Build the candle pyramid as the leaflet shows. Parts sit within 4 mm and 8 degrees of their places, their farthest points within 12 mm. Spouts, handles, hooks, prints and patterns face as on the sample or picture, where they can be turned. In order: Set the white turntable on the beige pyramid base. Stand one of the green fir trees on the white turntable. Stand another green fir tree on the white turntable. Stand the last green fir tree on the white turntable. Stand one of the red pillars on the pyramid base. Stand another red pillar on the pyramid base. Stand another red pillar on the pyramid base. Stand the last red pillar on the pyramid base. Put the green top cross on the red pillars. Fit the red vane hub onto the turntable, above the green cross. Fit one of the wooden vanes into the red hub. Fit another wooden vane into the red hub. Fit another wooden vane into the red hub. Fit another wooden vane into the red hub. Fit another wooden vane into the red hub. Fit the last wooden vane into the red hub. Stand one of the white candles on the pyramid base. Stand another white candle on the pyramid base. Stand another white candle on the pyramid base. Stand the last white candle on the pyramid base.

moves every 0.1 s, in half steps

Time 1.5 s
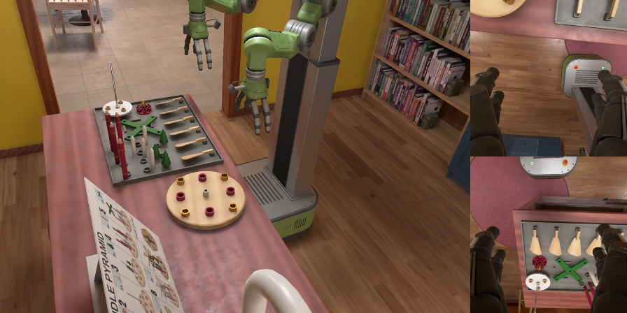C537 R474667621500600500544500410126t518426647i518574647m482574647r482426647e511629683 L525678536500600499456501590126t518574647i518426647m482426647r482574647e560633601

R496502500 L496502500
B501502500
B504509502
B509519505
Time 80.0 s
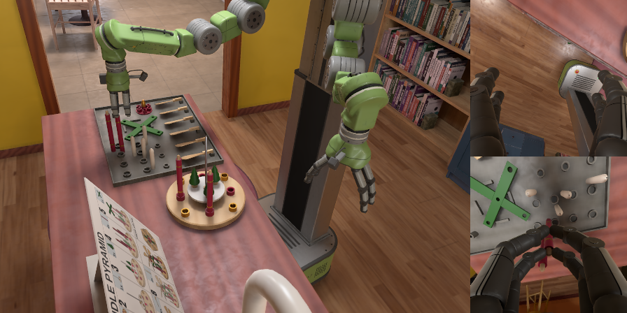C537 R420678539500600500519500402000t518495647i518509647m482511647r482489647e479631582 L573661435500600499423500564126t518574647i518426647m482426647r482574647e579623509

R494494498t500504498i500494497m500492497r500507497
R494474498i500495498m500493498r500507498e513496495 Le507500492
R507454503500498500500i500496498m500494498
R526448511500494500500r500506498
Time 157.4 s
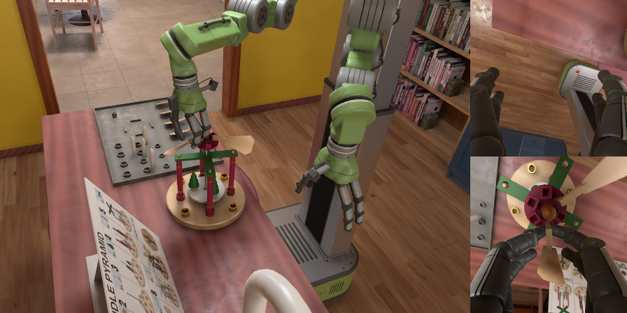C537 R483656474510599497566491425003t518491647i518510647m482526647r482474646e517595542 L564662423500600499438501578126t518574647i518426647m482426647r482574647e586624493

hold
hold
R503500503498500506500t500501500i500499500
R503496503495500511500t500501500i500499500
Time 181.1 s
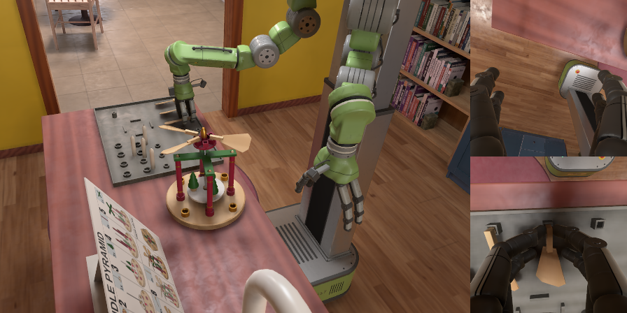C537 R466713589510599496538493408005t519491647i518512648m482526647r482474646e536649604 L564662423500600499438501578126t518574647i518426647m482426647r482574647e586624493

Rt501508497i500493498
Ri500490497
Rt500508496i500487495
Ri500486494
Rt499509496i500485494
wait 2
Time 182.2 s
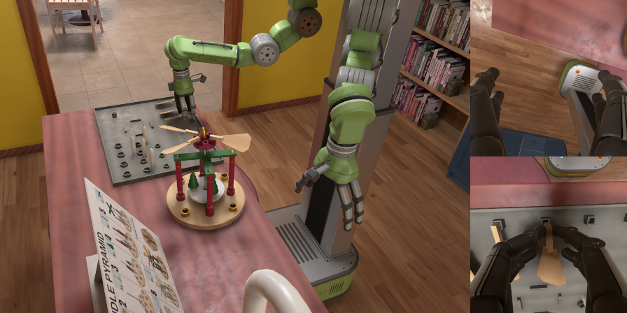C537 R466706587509600496538493408003t518491647i518511648m482526647r482474646e536647604 L564662423500600499438501578126t518574647i518426647m482426647r482574647e586624493

R517426448498488499500
R525424424498484499500
R529424406498480499500
R531426398499478497500
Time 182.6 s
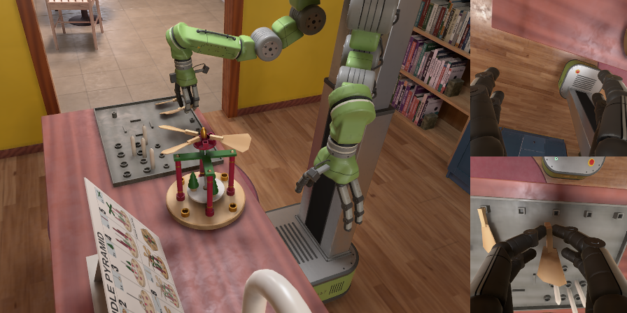C537 R470690573509600496548493413003t518491647i518511648m482526647r482474646e536640601 L564662423500600499438501578126t518574647i518426647m482426647r482574647e586624493

R530426394497476497500
R531426392496476498500
R530428394496476498500
R530430394496474498500
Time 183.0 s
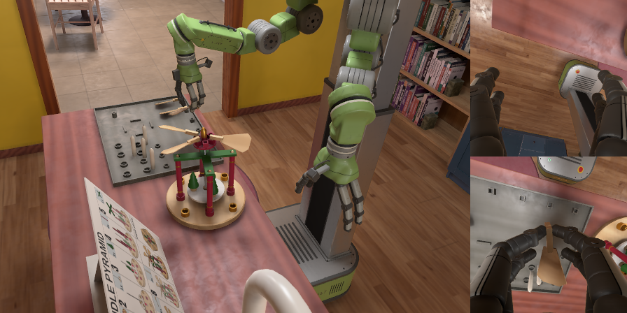C537 R475677553510599497560491421003t518491647i518511648m482526647r482474646e533630593 L564662423500600499438501578126t518574647i518426647m482426647r482574647e586624493

R531430392496472498500
R532430390496472498500
R532432390496472498500
R532436390496470498500
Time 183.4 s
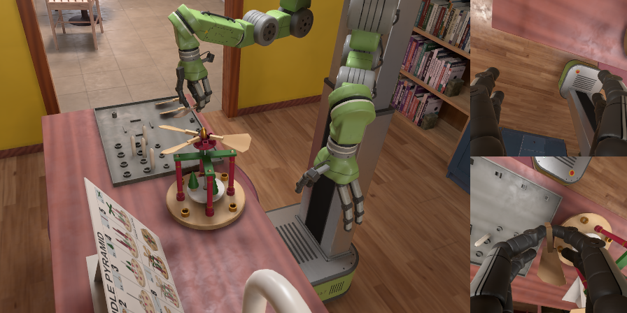C537 R481661527512599498576490436003t518491647i518511648m482526647r482474646e528619580 L564662423500600499438501578126t518574647i518426647m482426647r482574647e586624493

R532440390496468498500
R533442388496468500500
R536446385494466500500
R536454385494464500500
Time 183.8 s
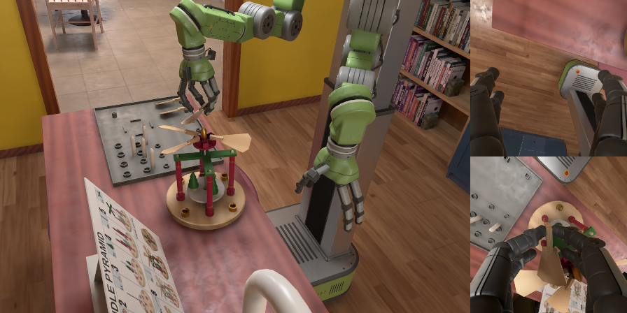C537 R487650503513599499589488456003t518491647i518510648m482526647r482474646e524607564 L564662423500600499438501578126t518574647i518426647m482426647r482574647e586624493

R532464384494460498500
R530474385494456498500
R520490398494452500500
R510506416494452500500
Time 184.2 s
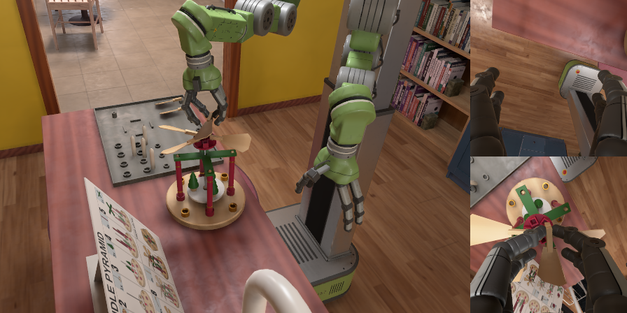C537 R493644479515599501598486486003t518491647i518510648m482526647r482474646e521598545 L564662423500600499438501578126t518574647i518426647m482426647r482574647e586624493

R498520445492454499500
R490528472492460499500
R486530492494470500500
R489522500496478500500
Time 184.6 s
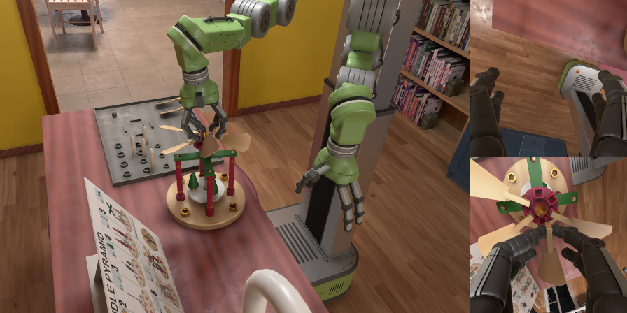C537 R492649471516599503598484514003t518491647i518510648m482526647r482474646e518597537 L564662423500600499438501578126t518574647i518426647m482426647r482574647e586624493

R494512504
hold
hold
hold
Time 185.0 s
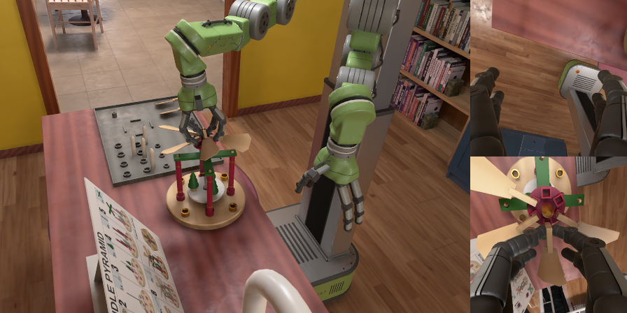C537 R491651471515599502597485519003t518491647i518510648m482526647r482474646e518598537 L564662423500600499438501578126t518574647i518426647m482426647r482574647e586624493

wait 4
R502498505
hold
hold
R503506503504500495500
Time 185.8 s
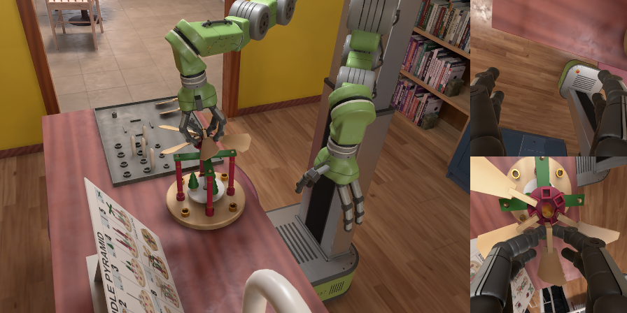C537 R491651471515599502597485519003t518491647i518510648m482526647r482474646e518598537 L564662423500600499438501578126t518574647i518426647m482426647r482574647e586624493

R503514503507500492500
R503514503
R505512504502500501500
R507512505502500505500
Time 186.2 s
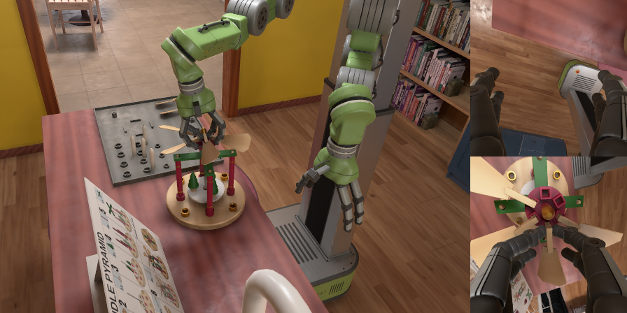C537 R491654470519598506596481518003t518491647i518510648m482526647r482474646e517594535 L564662423500600499438501578126t518574647i518426647m482426647r482574647e586624493

R509510506503500508500
R510510508503500508500
R508512507
R504510506
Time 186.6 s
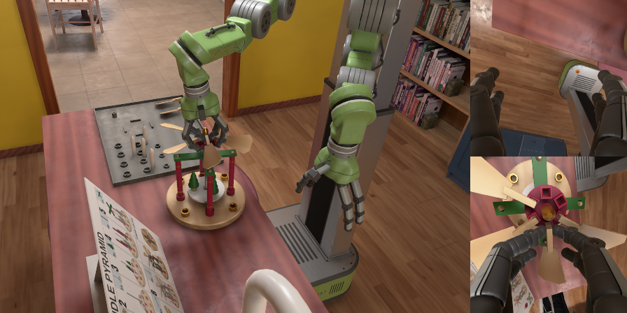C537 R492656471514599508597485518003t518492647i518511648m482526647r482474646e519596535 L564662423500600499438501578126t518574647i518426647m482426647r482574647e586624493

R501508507
hold
hold
R502502505495500502500t501500500i500498499
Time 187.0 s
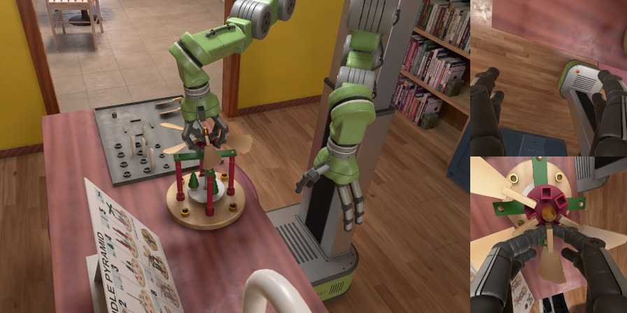C537 R492656471514599508597485518003t518492647i518511648m482526647r482474646e519597535 L564662423500600499438501578126t518574647i518426647m482426647r482574647e586624493

R502496505487500505500t501500500i500499500
R503488508477500508500t500499500i500500499m500501500r500499500
R506478511471498512500i500501500m500502500r500498500
R508474512471498512500t499499500m500501500r500499500
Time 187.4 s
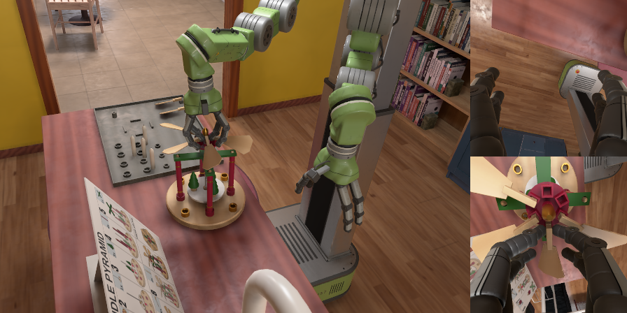C537 R492654471508600495598493520006t518490647i518512648m482527647r482473647e522610541 L564662423500600499438500578126t518574647i518426647m482426647r482574647e586624493

R507476509477500508500m500499500r500501500
R504486506488500504500m500497500r500503500
Rt500494499i500504499m500496500r500504500
Ri500505499m500496500r500504500
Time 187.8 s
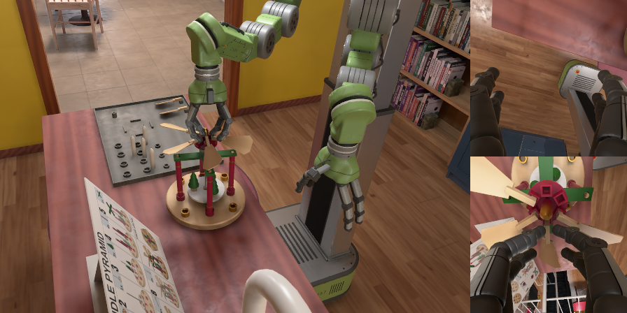C537 R493651471503599484598500521009t518488647i518513648m482525647r482475646e524616546 L564662423500600499438501578126t518574647i518426647m482426647r482574647e586624493

Rt501495500i500504499m500495500r500504500
Rm500495500r500504500
Rm500495500r500505500
Rt500505500i500495500m500496500r500504500
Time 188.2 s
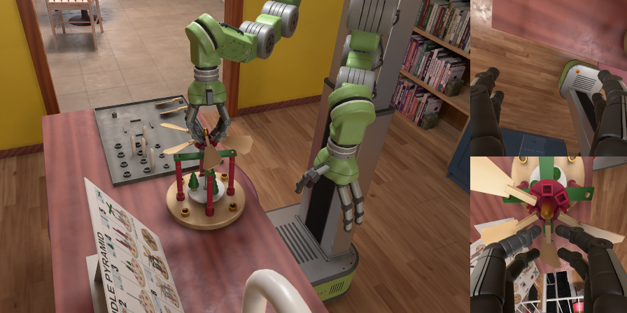C537 R493651471504599484598500521018t519483647i518517647m482520647r482480646e524616546 L564662423500600499438501578126t518574647i518426647m482426647r482574647e586624493

Rm500495500r500505500
Rt500505500i500495500m500495500r500505500
Rt500505500i500495500m500495500r500505500
Rt500505500i500495500m500495500r500505500
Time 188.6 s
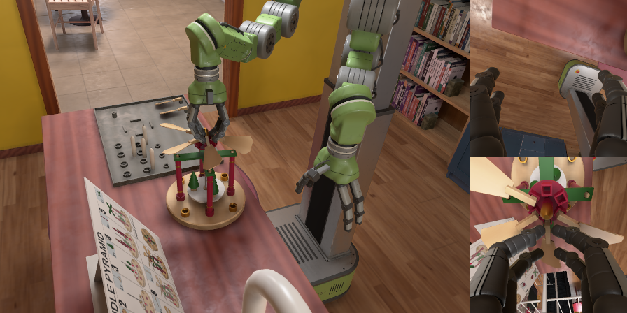C537 R493651471504599484598500521006t519489647i518511647m482514647r482485647e524616546 L564662423500600499438501578126t518574647i518426647m482426647r482574647e586624493

Rt500505500i500495500m500495500r500505500
Rt500505500i500494500m500495500r500505500
Rt500503500m500495500r500505500
R501500503m500495500r500505500
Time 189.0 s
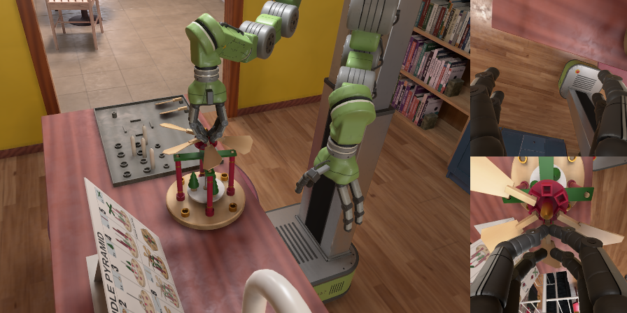C537 R493651471504599484598500521000t519494647i518507648m482508647r482491647e524616546 L564662423500600499438501578126t518574647i518426647m482426647r482574647e586624493

R500504500498502499500m500496500r500505500
R500506500t500505498i500492497m500495498r500504498
R501510503r500504498
R502516505t500508497i500488495m500491496r500508496
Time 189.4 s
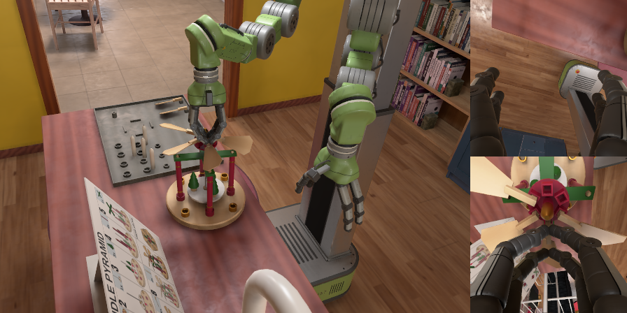C537 R493652471504599484598500520000t519494647i518507648m482506647r482493647e524616546 L564662423500600499438501578126t518574647i518426647m482426647r482574647e586624493

R503524508m500492496
R501528509498500499500
R501534509499500497500i500488495
R500530506
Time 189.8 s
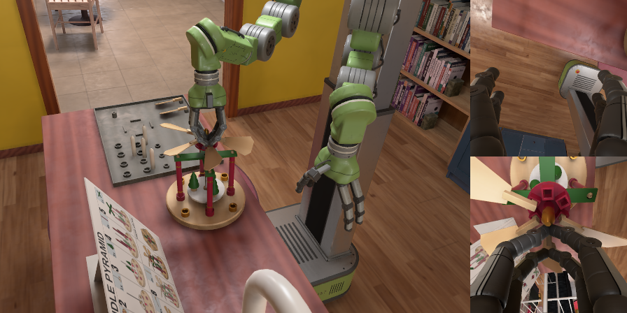C537 R493654471503598482598500520000t518495647i518507648m482505646r482493646e524618547 L564662423500600499438501578126t518574647i518426647m482426647r482574647e586624493

hold
R502520505
R502506505503500499500
R502494505502500501500
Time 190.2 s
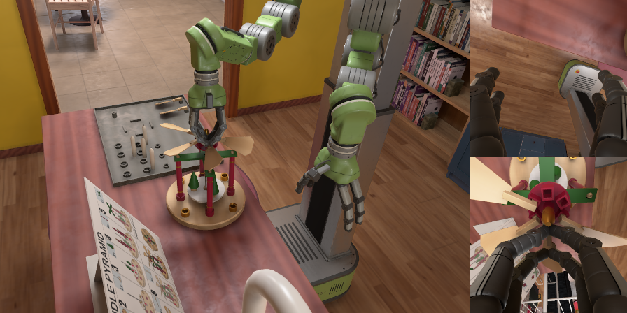C537 R493654471504599483598500520000t518495647i518507648m482505646r482493646e524618546 L564662423500600499438501578126t518574647i518426647m482426647r482574647e586624493

R502484505
R502474505500500500500
R502470505t500507497i500489495m500493497r500507497
R502474505t500507496m500492496r500508496
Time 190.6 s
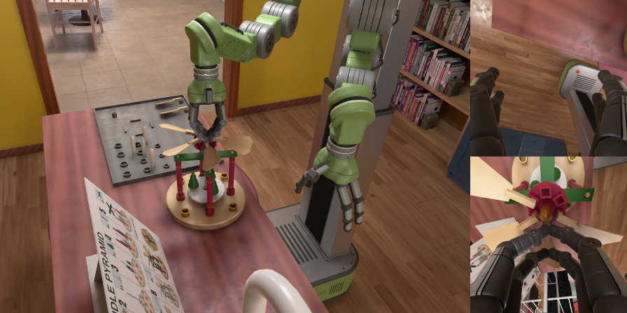C537 R493650471503599484598500520000t519495647i518506648m482505646r482493646e524615546 L564662423500600499438501578126t518574647i518426647m482426647r482574647e586624493

Rt500508496i500487494m500491496r500509496e498498495
Rt500509496i500485493m500489495r500511495
Rt500511494i500482491m500486493r500514493
Rt500512494i500481490m500485492r500515492
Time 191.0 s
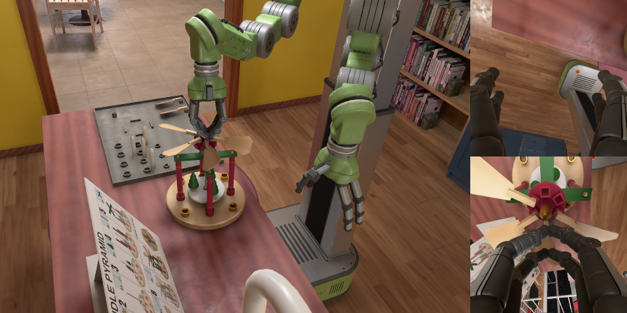C537 R493649471503599484598500520000t519495647i518506647m482505646r482494646e524615546 L564662423500600499438501578126t518574647i518426647m482426647r482574647e586624493

Rt500506497i500490495m500494497r500506497
R502494505t500503498i500494497m500497498r500503498
R501480509
R498466516m500497498r500503498
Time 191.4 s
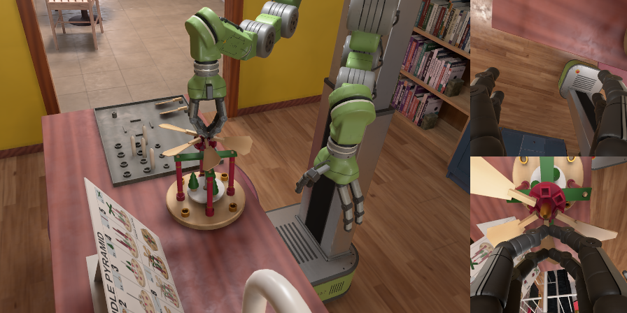C537 R493647472503599484598500520000t519494647i518506647m482506646r482493646e524614546 L564662423500600499438501578126t518574647i518426647m482426647r482574647e586624493

R492470536i500494497r500503499
R487486557t500503498
R486504568m500497499e502508548 Le499502497
R486512566
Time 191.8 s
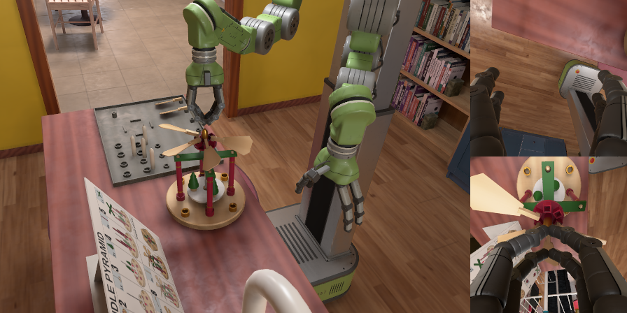C537 R490644481503599483598500520000t519494646i518506647m482506646r482493646e524615552 L564662423500600499438500578126t518574647i518426647m482426647r482574647e586624493

R490512552i500495498
R494510536
R497504518
hold
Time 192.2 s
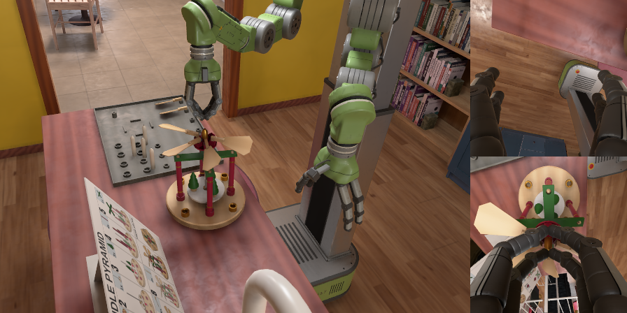C537 R489646489503599483598500520000t519494646i518506647m482506646r482493646e524617558 L564662423500600499438501578126t518574647i518426647m482426647r482574647e586624493

hold
R501498503
Ri500496498 L502496505
R500488504t500503499e501476503 L502486505
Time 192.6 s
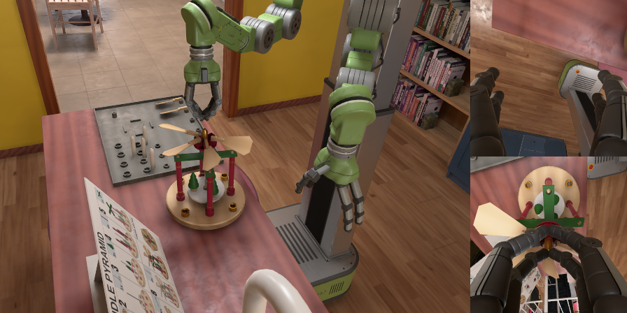C537 R489646489503599484598500520000t519494646i518506647m482506646r482493646e524617558 L564662423500600499438501578126t518574647i518426647m482426647r482574647e586624493

R501472503e501460503 L501472503
R501454503e500452500 L501456503
R503456503t500502498m500496499e499456497 L501456503
R503458503e499460497 L501458503
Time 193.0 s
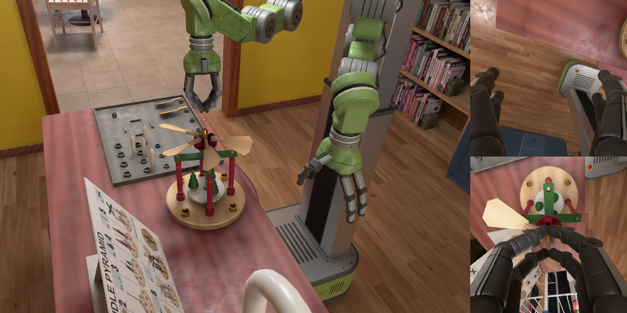C537 R489638489503599484598500520000t519494646i518506647m482506646r482493646e525608559 L564654423500600499438501578126t518574647i518426647m482426647r482574647e586616493

R502472505r500504499 L501472503
R500488504m500496498
hold
Rr500504498
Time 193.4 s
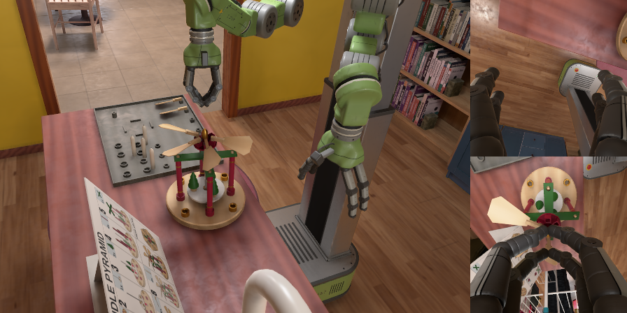C537 R489635489503599484598500520000t519493646i518506646m482506646r482493646e525605559 L564651423500600499438501578126t518574647i518426647m482426647r482574647e586613493

hold
hold
R498508521500506500500t500501500i500498499m500498499r500502499
R492518540503512499500t500492500i500508500m500507500r500494500
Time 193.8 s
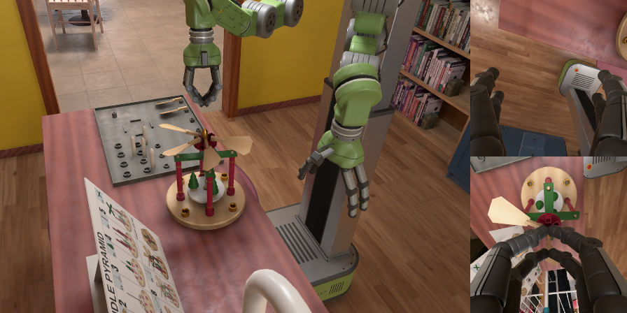C537 R488636490503599484598500519000t519493646i518506646m482506646r482493646e525605559 L564651423500600499438501578126t518574647i518426647m482426647r482574647e586613493

R484530560503520499500t500482501i500519501m500517501r500484501
R480538576504524500500t500480501i500522501m500520501r500481501
R476550592505530498500i500516500 L500498504
R473554603506534496500t500495500i500507500m500507500
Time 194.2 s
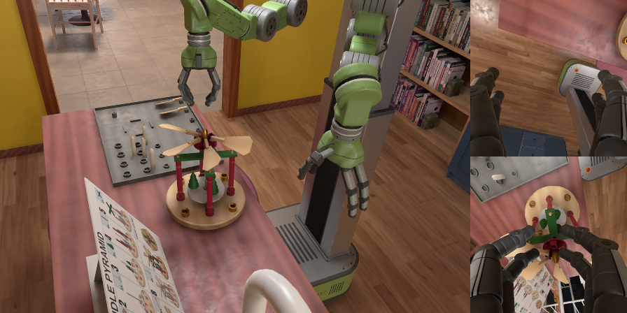C537 R485644504502599486600499502037t519473647i518526647m482524647r482476647e527612570 L564651423500600499438501578126t518574647i518426647m482426647r482574647e586613493

R471558609506536496500
R470560611508536497500
R470560611508536497500t500501500i500499500
R470560611508536497500
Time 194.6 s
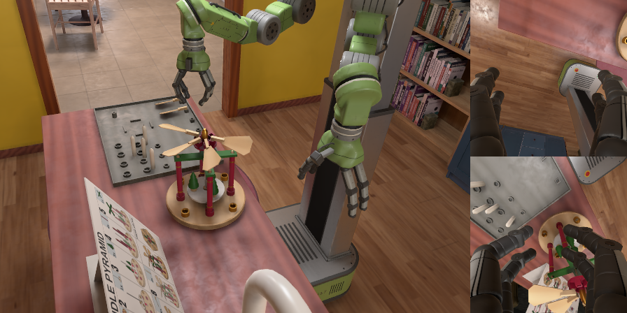C537 R479656527501599489597496476039t519472647i518528647m482526647r482473647e531620584 L564651423500600499438501578126t518574647i518426647m482426647r482574647e586613493

R470560611506536496500r500501500
R469560608506536496500
R468560610506536496500t500501500
R470560611506536496500
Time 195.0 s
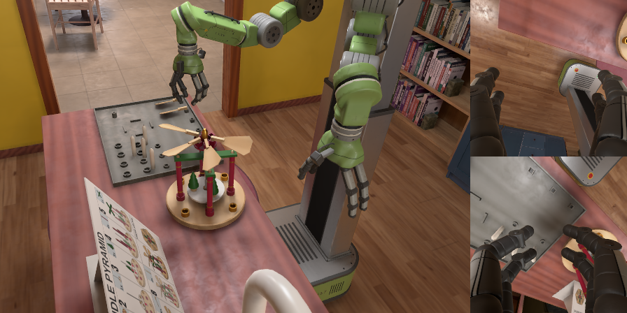C537 R473669550502600493587494452038t519473647i518527647m482526647r482474647e534627594 L564651423500600499438501578126t518574647i518426647m482426647r482574647e586613493

R470560611506536496500
R470560611506536496500
R471560609506536496500
R471558609506536496500
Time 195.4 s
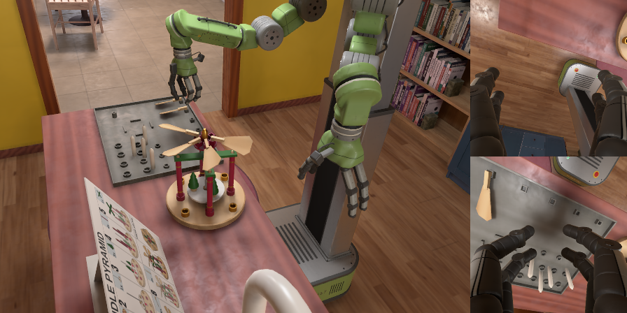C537 R468680570504600495574493433037t519474647i518527647m482526647r482474647e536631601 L564651423500600499438501578126t518574647i518426647m482426647r482574647e586613493

R470556606506536496500
R470556605505534498500
R472550595505530498500
R478542582505526498500
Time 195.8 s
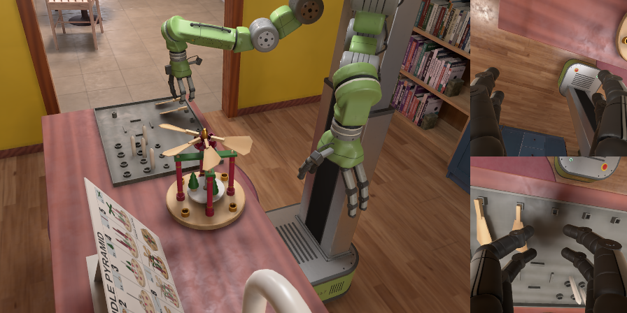C537 R461693594507600497552493415037t519474647i518527647m482526647r482474647e534635605 L564651423500600499438501578126t518574647i518426647m482426647r482574647e586613493

R482534566505522498500
R485528552503518499500
R489520539502514501500
R493512527502508501500
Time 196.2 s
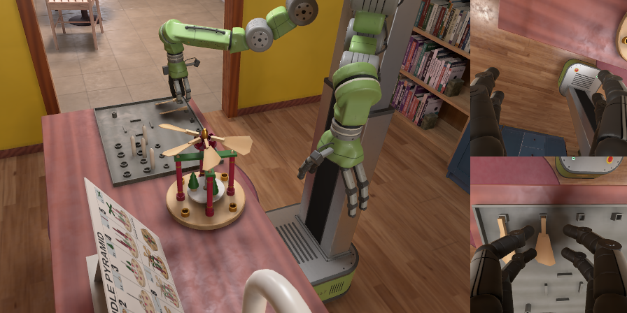C537 R458700605509600497540494409037t519474647i518527647m482526647r482474647e530636608 L564651423500600499438501578126t518574647i518426647m482426647r482574647e586613493

R498504514502504501500
R500502504
hold
hold
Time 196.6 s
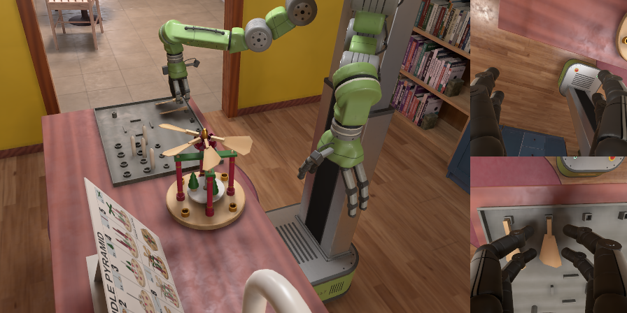C537 R458701607508600498538495408037t519474647i518527647m482526647r482474647e530636608 L564651423500600499438501578126t518574647i518426647m482426647r482574647e586613493

hold
hold
hold
R501498498
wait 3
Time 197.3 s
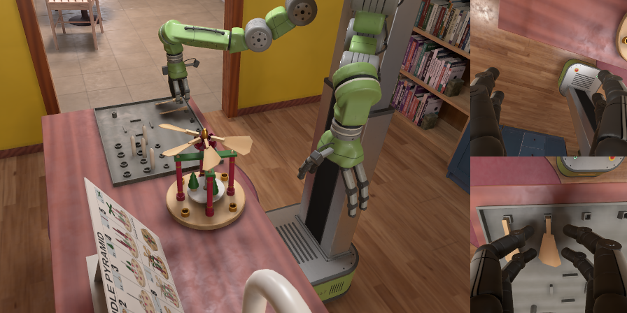C537 R458701607508600498538495408037t519474647i518527647m482526647r482474647e530636608 L564651423500600499438501578126t518574647i518426647m482426647r482574647e586613493

R502518501499500497500
R502536501495500496500
R504546502
R506546502
